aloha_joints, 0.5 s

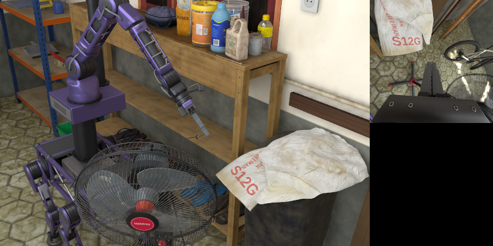R joints -16 33 3 110 30 -6 105, 622 196 918, 65 19 -73, 70 -52 49, 0. Torso joints 86. Camera 1659 -744 1676, -69 56 -46, 63 78 0
[-0.287, 0.569, 0.050, 1.911, 0.526, -0.103, 1.833, 0.00, 0.086]

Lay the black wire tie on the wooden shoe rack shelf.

[-0.165, 0.678, 0.363, 2.046, 0.397, -0.300, 1.963, 0.00, 0.085]
